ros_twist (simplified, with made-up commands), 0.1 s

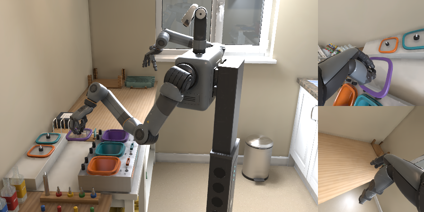R 500 -446 1199, 1 0 -100, 88 -48 1, 96, tips 17 -13 122, 29 106 123, 6 107 125, -18 107 121. L 571 277 1040, 1 0 -100, -48 -88 -1, 12, tips 17 -34 122, 25 -62 124, 6 -63 124, -14 -42 56. Base. Camera -369 1534 1767, 35 -86 -36, -93 -38 1

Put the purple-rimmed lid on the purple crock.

right_twist: {linear: {x: 0.000, y: 0.000, z: 0.000}, angular: {x: 0.00, y: 0.00, z: 0.00}}
right_gripper: {position: 0.096}
right_thumb: {thumb_x: 0.000, thumb_y: 0.000, thumb_z: 0.000}
right_index: {index_x: 0.000, index_y: 0.000, index_z: 0.000}
right_middle: {middle_x: 0.000, middle_y: 0.000, middle_z: 0.000}
right_ring: {ring_x: 0.000, ring_y: 0.000, ring_z: 0.000}
left_twist: {linear: {x: -0.127, y: -0.198, z: -0.008}, angular: {x: 0.00, y: 0.00, z: 0.00}}
left_gripper: {position: 0.000}
left_thumb: {thumb_x: 0.000, thumb_y: 0.000, thumb_z: 0.000}
left_index: {index_x: 0.000, index_y: 0.000, index_z: 0.000}
left_middle: {middle_x: 0.000, middle_y: 0.000, middle_z: 0.000}
left_ring: {ring_x: 0.000, ring_y: 0.000, ring_z: 0.000}
cmd_vel: {linear: {x: 0.000, y: 0.000}, angular: {z: 0.00}}
